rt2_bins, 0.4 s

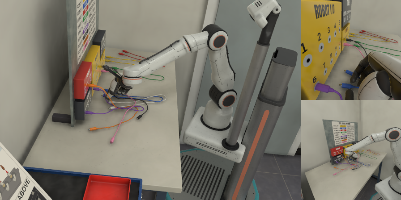R 599 273 22, 46 13 -88, 28 -96 0, 8, tips 24 46 155, 25 88 157, 9 62 105, -14 57 94, -30 55 84. Base. Camera -102 1474 918, 30 -78 -55, -90 -42 11

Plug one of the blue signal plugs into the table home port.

0 133 125 122 128 133 137 241 128 128 128 128 128 128 128 128 128 128 128 128 128 128 128 128 128 128
